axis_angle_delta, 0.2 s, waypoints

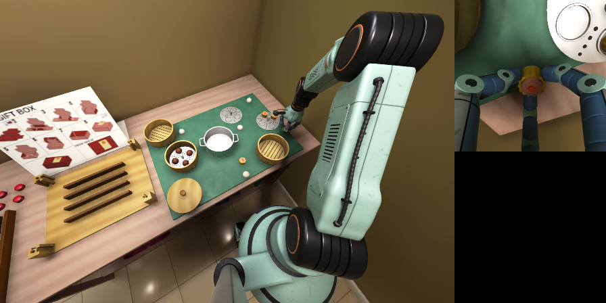R 483 -194 53, 0 0 -100, 80 -61 0, 27, tips 0 -20 147, 20 11 147, -19 11 147. Base. Camera 33 199 705, 48 -8 -87, -16 -99 0

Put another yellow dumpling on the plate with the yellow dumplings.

position: 2.5 3.2 2.2; rotation: 0.01 0.05 -1.00 4.8; gripper: 1.1; thumb: 0.0 0.7 -0.3; index: -0.9 -0.5 -0.4; middle: 0.7 -0.4 -0.4
base: 0.0 0.0 0.0
